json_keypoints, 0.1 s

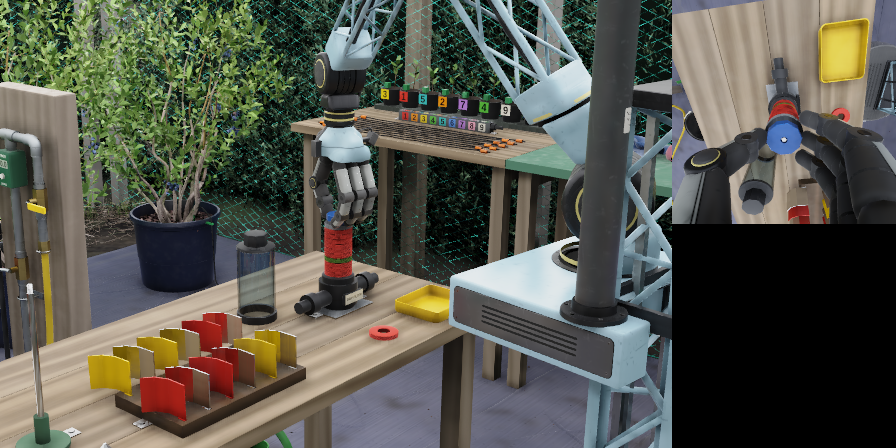R 665 17 202, 0 1 -100, -100 3 0, 42, tips 0 -34 176, 30 28 178, 0 31 179, -30 28 178. Camera -770 1302 745, 72 -64 -28, -66 -75 0
{"arm": {"points": [664.5, 16.8, 322.4, 695.5, 16.5, 202.4, 633.6, 18.4, 202.4], "thumb": [0.0, -33.7, 176.2], "index": [30.3, 28.2, 177.8], "middle": [0.0, 31.4, 179.0], "ring": [-30.3, 27.9, 177.8]}}

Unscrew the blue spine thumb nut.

{"arm": {"points": [665.3, 16.2, 322.2, 689.2, 16.2, 202.2, 641.6, 17.7, 202.2], "thumb": [0.0, -28.8, 175.2], "index": [30.3, 28.2, 176.8], "middle": [0.0, 27.4, 178.0], "ring": [-30.3, 27.9, 176.8]}}
